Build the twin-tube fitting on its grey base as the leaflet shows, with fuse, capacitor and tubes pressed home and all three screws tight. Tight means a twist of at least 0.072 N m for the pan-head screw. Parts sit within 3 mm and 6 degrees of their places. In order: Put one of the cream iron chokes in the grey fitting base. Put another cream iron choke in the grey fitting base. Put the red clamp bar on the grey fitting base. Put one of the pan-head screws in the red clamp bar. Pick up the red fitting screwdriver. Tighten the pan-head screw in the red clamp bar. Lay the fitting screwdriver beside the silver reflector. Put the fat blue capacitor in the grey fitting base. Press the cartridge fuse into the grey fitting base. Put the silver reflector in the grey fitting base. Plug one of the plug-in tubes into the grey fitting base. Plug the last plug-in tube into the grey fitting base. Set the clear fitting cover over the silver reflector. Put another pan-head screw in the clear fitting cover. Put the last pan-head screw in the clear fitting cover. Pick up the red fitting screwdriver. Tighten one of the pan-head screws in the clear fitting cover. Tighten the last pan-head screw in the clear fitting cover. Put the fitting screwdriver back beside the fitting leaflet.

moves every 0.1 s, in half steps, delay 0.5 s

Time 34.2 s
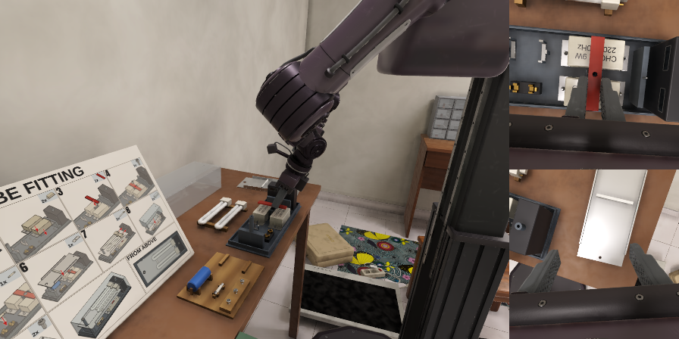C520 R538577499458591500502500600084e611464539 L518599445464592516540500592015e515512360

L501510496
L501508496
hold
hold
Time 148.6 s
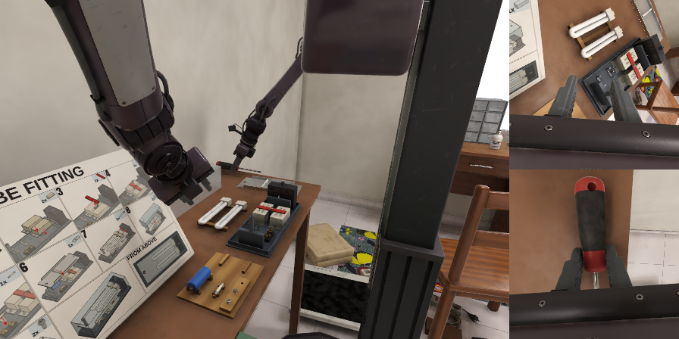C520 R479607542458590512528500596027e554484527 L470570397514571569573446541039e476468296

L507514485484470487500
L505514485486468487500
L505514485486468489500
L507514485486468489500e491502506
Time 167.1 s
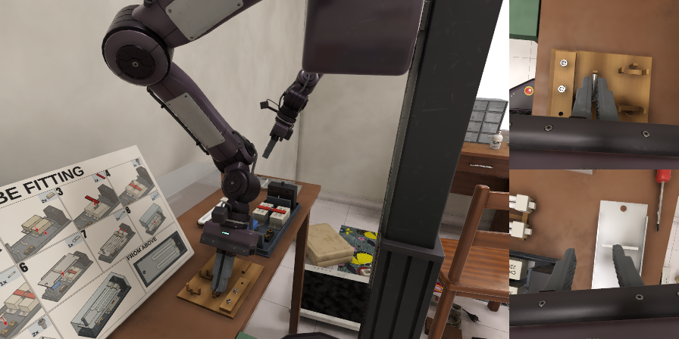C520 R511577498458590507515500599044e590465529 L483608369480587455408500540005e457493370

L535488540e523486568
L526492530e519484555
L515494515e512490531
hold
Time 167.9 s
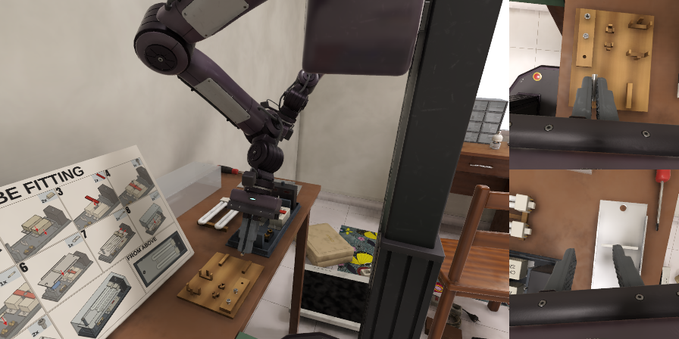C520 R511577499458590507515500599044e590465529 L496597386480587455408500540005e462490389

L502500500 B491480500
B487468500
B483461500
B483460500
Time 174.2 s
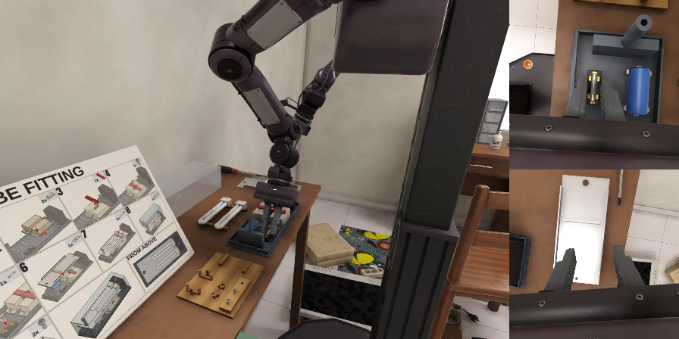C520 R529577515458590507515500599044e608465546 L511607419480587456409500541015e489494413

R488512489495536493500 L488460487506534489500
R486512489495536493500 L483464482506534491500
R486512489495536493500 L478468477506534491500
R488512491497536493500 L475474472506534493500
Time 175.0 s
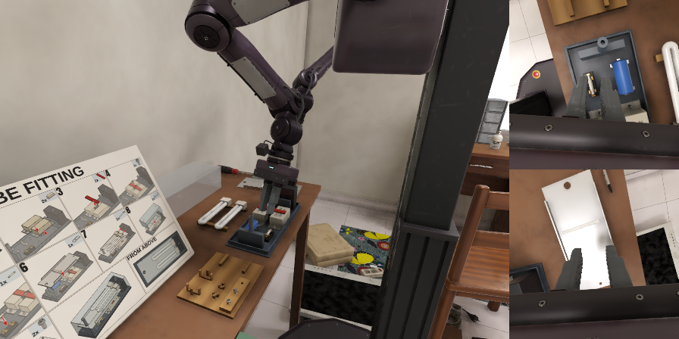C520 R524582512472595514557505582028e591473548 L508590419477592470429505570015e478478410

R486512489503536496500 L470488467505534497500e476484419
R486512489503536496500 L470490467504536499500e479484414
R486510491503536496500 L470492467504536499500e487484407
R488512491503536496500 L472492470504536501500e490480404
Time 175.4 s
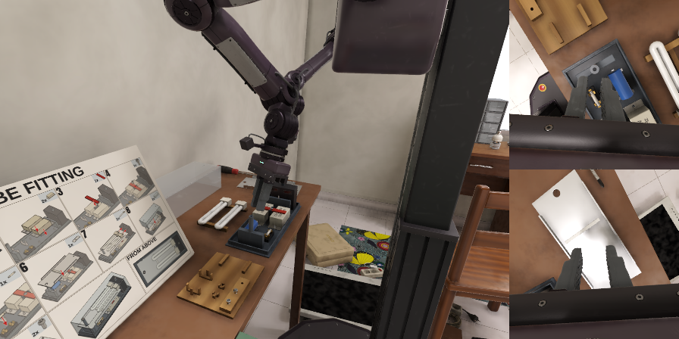C520 R520585511481596520580503560028e578481546 L501585413474595482454505589015e470469397

R490512490504536499500 L472492468506536501500e499474400
R488512491506536499500e454524474 L472490468505536503500e506474393
R489512494506536499500 L472490468504536503500e522488368
R487510493506536499500 L472490470504536503500e544500350
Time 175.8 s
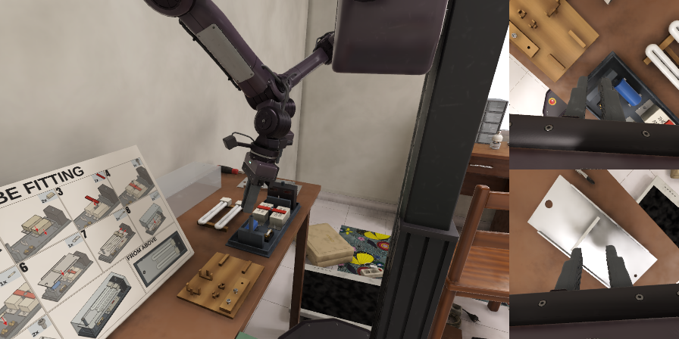C520 R517588509490596525593500536028e567487541 L494583406473596492480503598015e465466378

R490514490506536499500e447508469 L472492468505538505500e563506348
R488514491508536500500e437494468 L470490467505538507500e578504361
R487514495510534502500e440492465 L470488467504536509500e583504385
R492520498508530502500e452498467 L472490470502536509500e581502407
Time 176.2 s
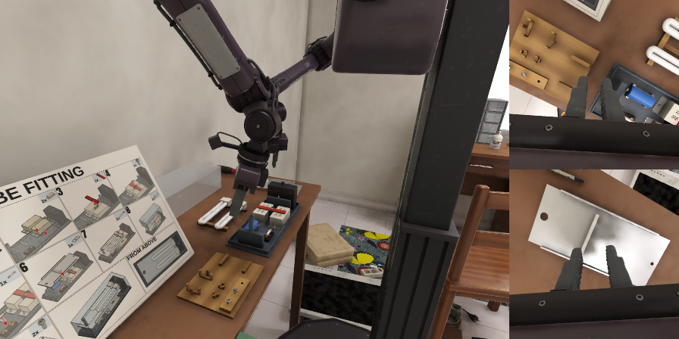C520 R513591507499596529600498509028e558492536 L487581399471596503507499600015e467461353

R493524503508524502500e461500469 L471490471502538511500e579500425
R497516504504514501500 L471488471504536511500e578500439
R500504502 L473490472504532511500e567498453
L485492483502520509500e538500475
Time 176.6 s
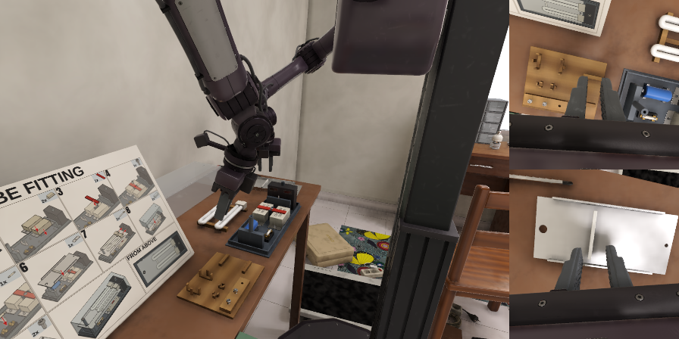C520 R510595506508594534598498481028e547493529 L480579392469594514534497594015e483462323

L499496496499508504500e511500494
L502498502
hold
hold
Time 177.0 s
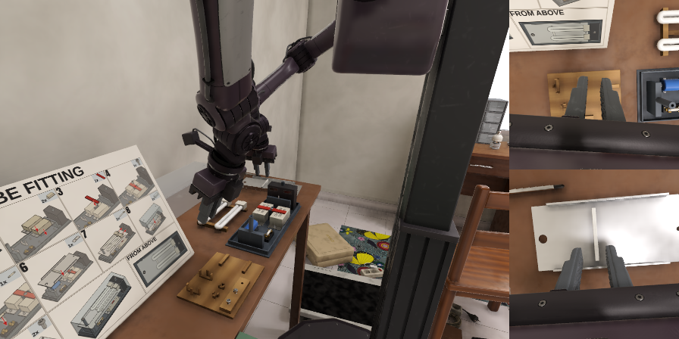C520 R509599506513592536594500467028e542493525 L474577386468592523555498583015e496462310

hold
hold
L506498501
L505498503
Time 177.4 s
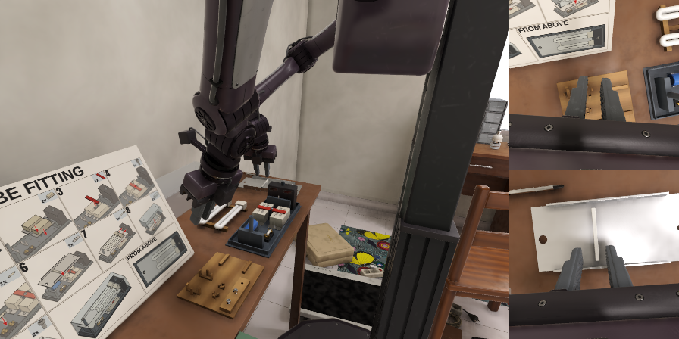C520 R509599506513592536594500467028e542493525 L472576384467591526563500578015e502462307

hold
hold
hold
R508516510
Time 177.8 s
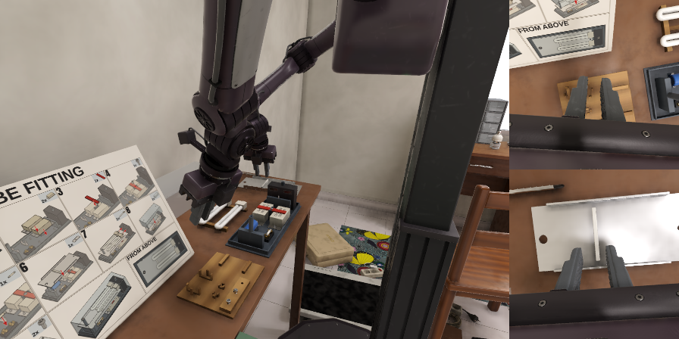C520 R509599506513592536594500467028e542493525 L472576384467591526563500578015e502462307

R512534519
R514540523
R512538521
R509534516
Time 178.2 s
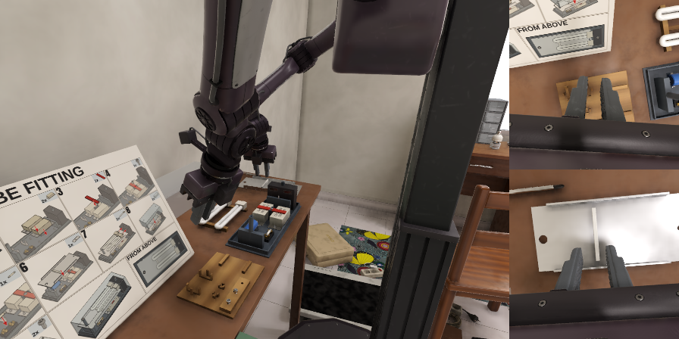C520 R509599506513592536594500467028e542493525 L472576384467591526563500578015e502462307

R506526511
R505514505
hold
hold
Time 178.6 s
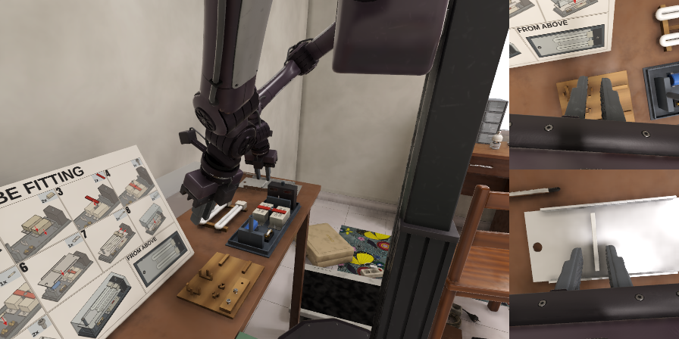C520 R511606509513592536594500467028e544496525 L472576384467591526563500578015e502462307

R502498502500500500472
hold
hold
hold
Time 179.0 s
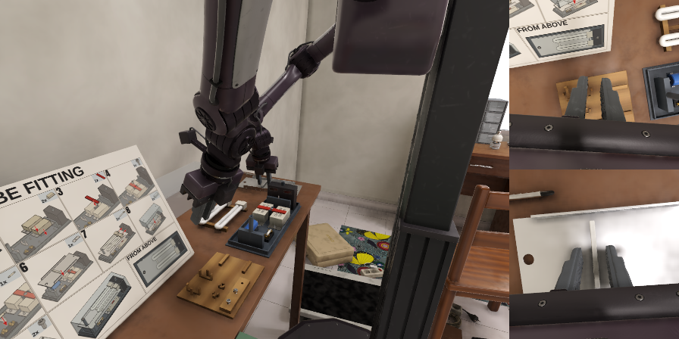C520 R512611511513592536594500467028e545497524 L472576384467591526563500578015e502462307

hold
hold
hold
hold
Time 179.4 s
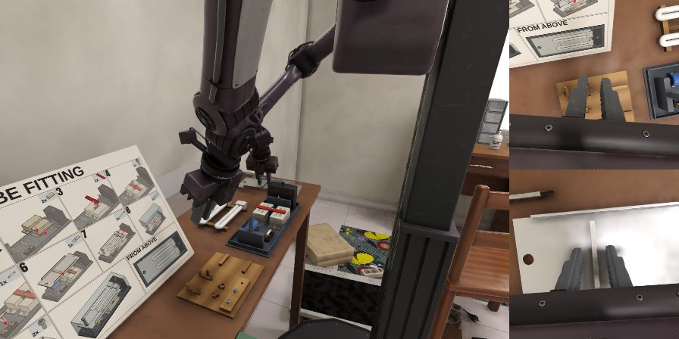C520 R511610511513592536594500467027e545497524 L472576384467591526563500578015e502462307

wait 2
R502470498500498500500
R501438494498492500500
R499428485496480499500
R501432476492470498500e501460525
R502438464492466498500e498464520
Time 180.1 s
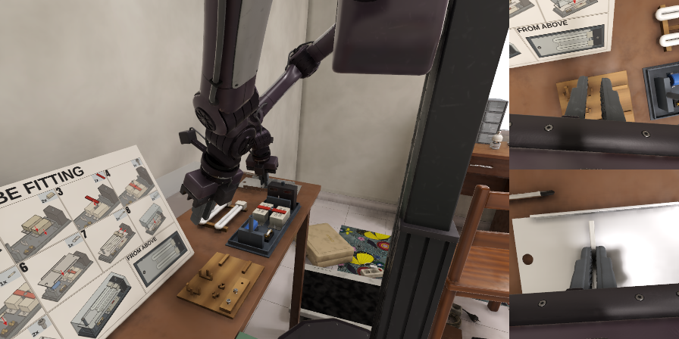C520 R511610511513592536594500467005e544497524 L472576384467591526563500578015e502462307

R500446453492464500500e486466507
R500458443494464501500e468462495
R499470434494464499500e453464480
R501480429496464499500e457480473
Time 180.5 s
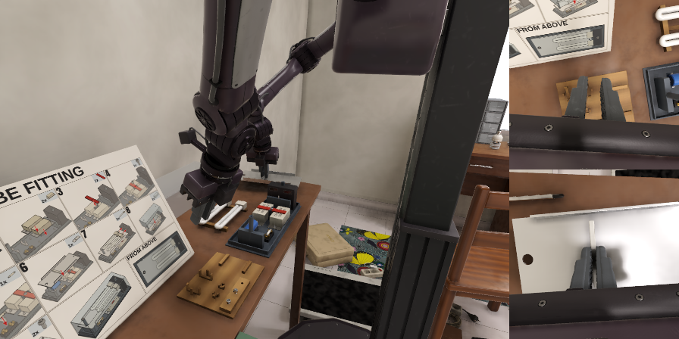C520 R511598509509593535598499478005e546490530 L472576384467591526563500578015e502462307

R499486426496464501500e467498471
R501492427498466502500e468506467
R501496427498466502500
R499496426498464502500
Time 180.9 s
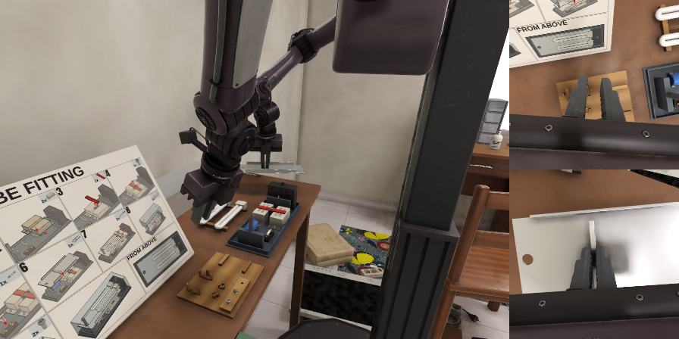C520 R511588499501595532600499502005e543484531 L472576384467591526563500578015e502462307

R499496426499464504500
R501496427499464504500
R501496427501464504500
R499496428501464504500
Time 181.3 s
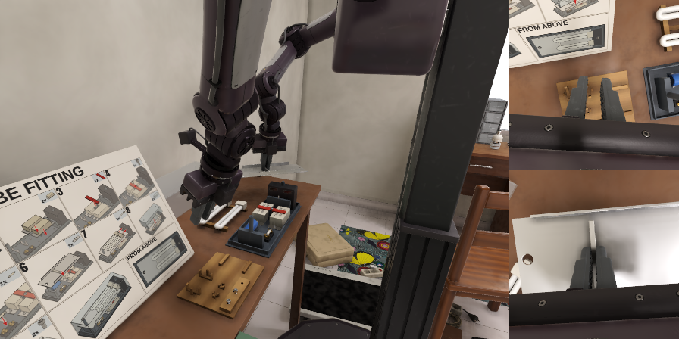C520 R510585481491596528595499533005e533482523 L472576384467591526563500578015e501462307

R499496428502464502500
R501494427503464505500
R501494427505464505500e472502431
R499498426505466505500
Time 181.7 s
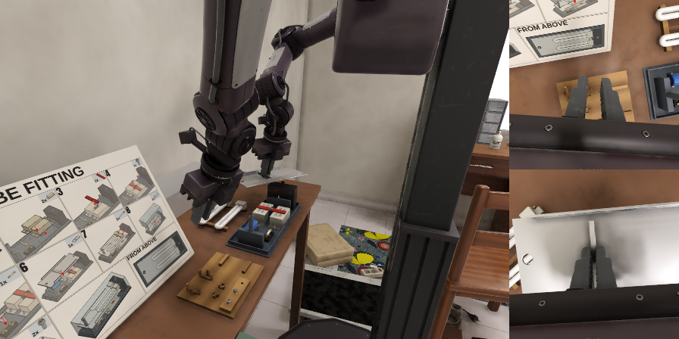C520 R509584464482595524582501558005e526485512 L472576384467591526563500578015e501462307

R499502428505468505500
R503510439505472505500
R503516456503480505500e502520464
R503512478e505518487
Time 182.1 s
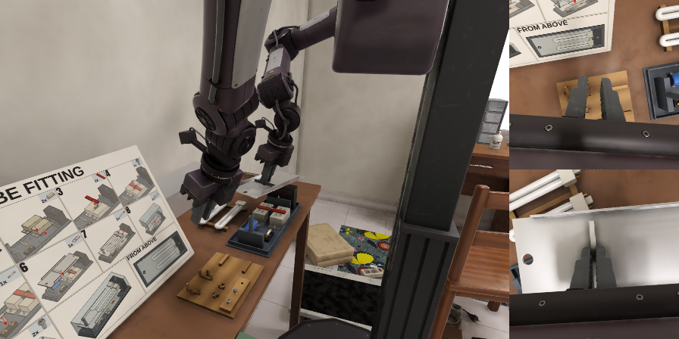C520 R508584450474595520565502576005e522487503 L472576384467591526563500578015e501462307

hold
hold
hold
hold
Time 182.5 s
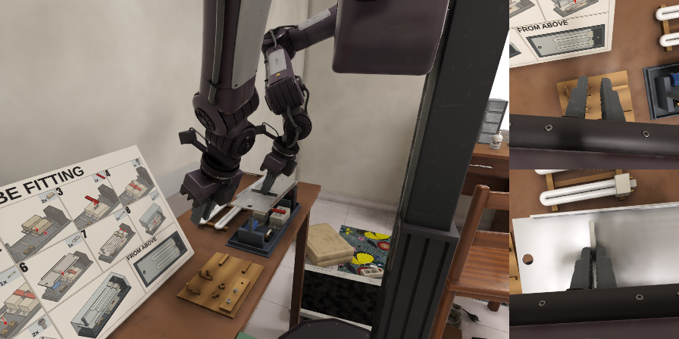C520 R508585433466592516543500590005e518490487 L472576384467591526563500578015e501462307

hold
R500500498500498500500
R500500498502496498500
hold
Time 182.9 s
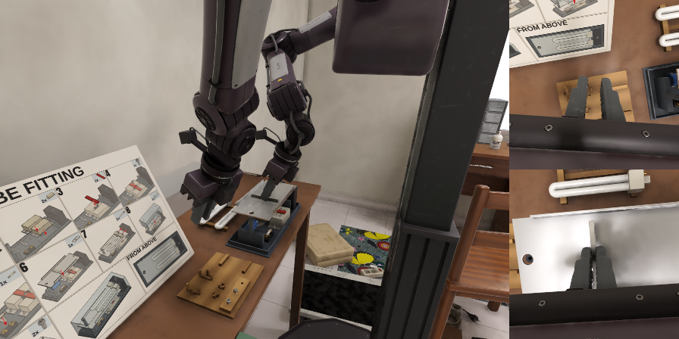C520 R508587432465592516541500591005e518491487 L472576384467591526563500578015e501462307

R502498500500500500500
hold
hold
hold
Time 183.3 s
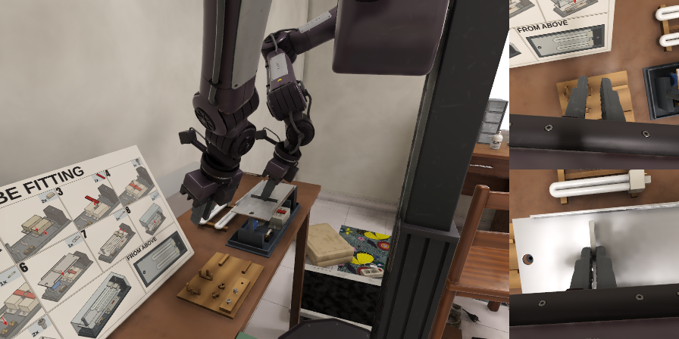C520 R508587431465592515541500591005e518490486 L472576384467591526563500578015e501462307

hold
R501498504
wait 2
R504498501
hold
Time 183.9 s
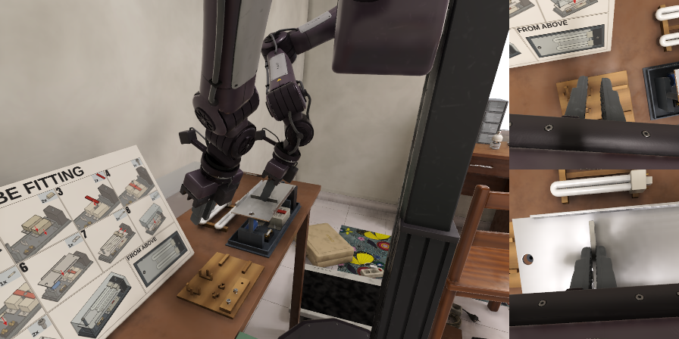C520 R507587431465592516540499592005e518490486 L472576384467591526563500578015e501462307

hold
R504500501
R504500501500502502500
R502502500
R502504500
R504508501
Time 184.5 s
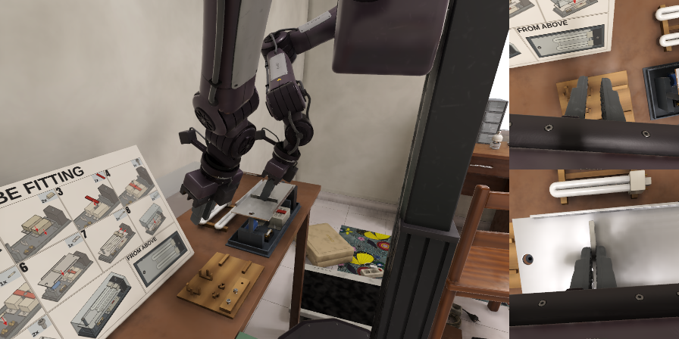C520 R507587431465592516540499592005e518490486 L472576384467591526563500578015e501462307

R504512501
hold
hold
hold
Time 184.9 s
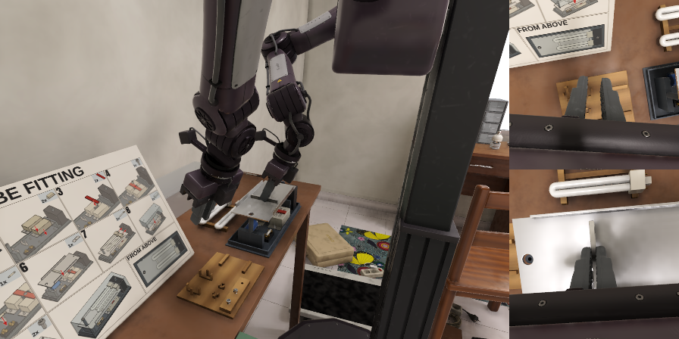C520 R507588431465592516541500591005e518491486 L472576384467591526563500578015e501462307

R502526500
R502548500e514526501
R504540501e517528506
R504522503e512518509
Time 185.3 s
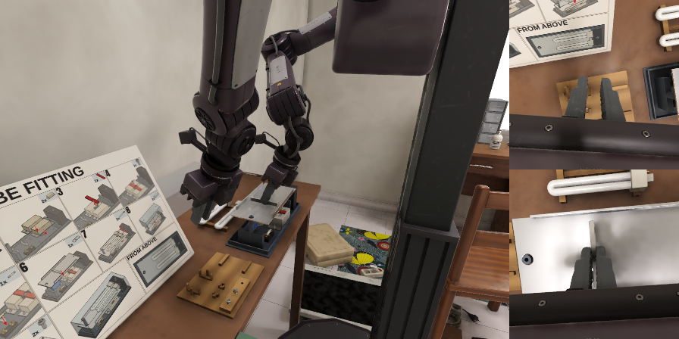C520 R508589431465592516541500591005e519492486 L472576384467591526563500578015e501462307

R504514501
R502510500
R502506500
hold
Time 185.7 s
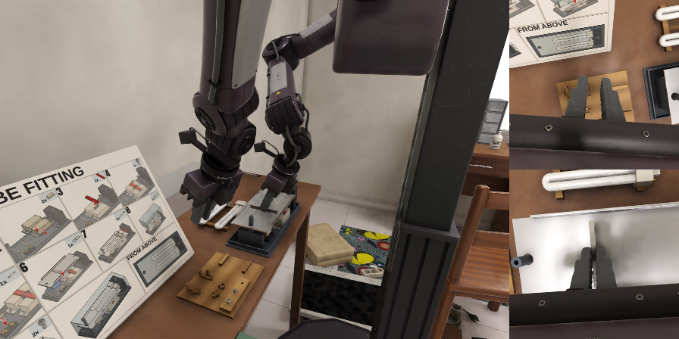C520 R507596431465592516541500591005e520494485 L472576384467591526563500578015e501462307

hold
R502504500500500500515
R502504500500500500511
hold
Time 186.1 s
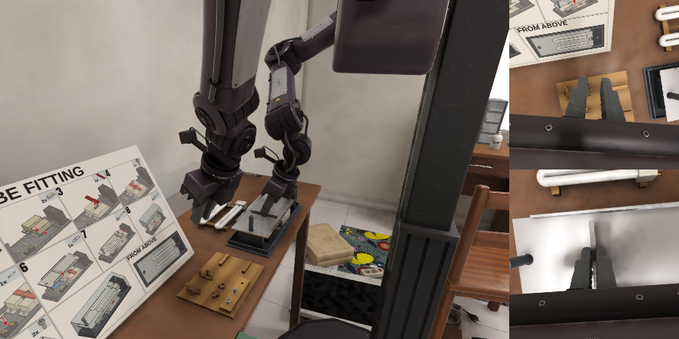C520 R508599431465592516541500591005e522497486 L472576384467591526563500578015e501462307

hold
R502502500
hold
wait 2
R508478500498494500500 L512502511496514497515
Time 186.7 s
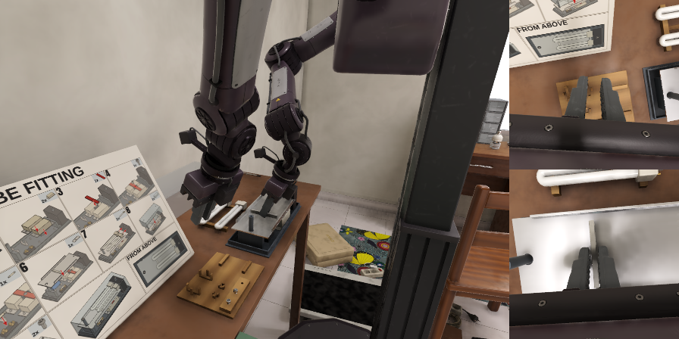C520 R508599432465592516540499591019e522497486 L472576384467591526563500578015e501462307

R515458499499486496530 L522506521493530496500
R509458508499476494500 L526506524492534498500e481506514
R499470516499468494500 L528506524493534496500e485512513
R491482525499464494500 L528506524493534496500e483512513
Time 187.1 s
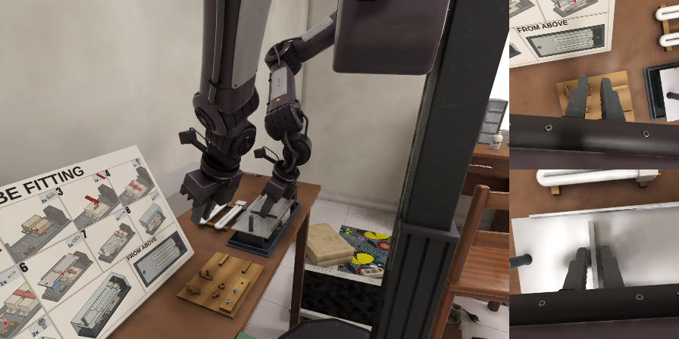C520 R508599431465592516541500591016e522497486 L472576384467591526563500578015e501462307

R490490529500462492500 L526506524495536497500e482512517
R488494530499464494500 L526506522496536497500e485510513
R485496532499464496500 L526506522496534497500e483510513
R485498532497464495500e512468551 L524504521496534497500e483514515
